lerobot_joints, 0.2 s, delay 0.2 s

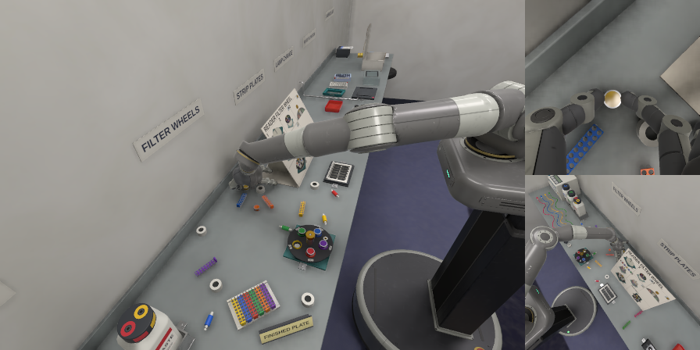R joints -35 82 -53 65 29 43 127, 826 5 24, 32 -38 -87, -79 -62 -2, 20, tips 0 -23 176, 30 122 159, 0 21 178, -30 122 159. Torso joints 843. Camera 431 757 744, 30 -72 -62, -95 -31 -9
{"j1.pos": -35.3, "j2.pos": 82.2, "j3.pos": -52.8, "j4.pos": 64.7, "j5.pos": 28.7, "j6.pos": 43.0, "j7.pos": 127.4, "grip.pos": 13, "thumb_x.pos": 0.0, "thumb_y.pos": -22.5, "thumb_z.pos": 175.6, "index_x.pos": 30.3, "index_y.pos": 121.9, "index_z.pos": 159.4, "middle_x.pos": 0.0, "middle_y.pos": 20.8, "middle_z.pos": 178.0, "ring_x.pos": -30.3, "ring_y.pos": 121.9, "ring_z.pos": 159.2, "t1.pos": 843.3}

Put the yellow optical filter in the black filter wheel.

{"j1.pos": -37.2, "j2.pos": 77.9, "j3.pos": -51.5, "j4.pos": 70.3, "j5.pos": 29.2, "j6.pos": 40.2, "j7.pos": 123.9, "grip.pos": 3, "thumb_x.pos": 0.0, "thumb_y.pos": -16.6, "thumb_z.pos": 173.6, "index_x.pos": 30.3, "index_y.pos": 109.7, "index_z.pos": 169.0, "middle_x.pos": 0.0, "middle_y.pos": 10.3, "middle_z.pos": 174.6, "ring_x.pos": -30.3, "ring_y.pos": 109.7, "ring_z.pos": 168.8, "t1.pos": 843.3}
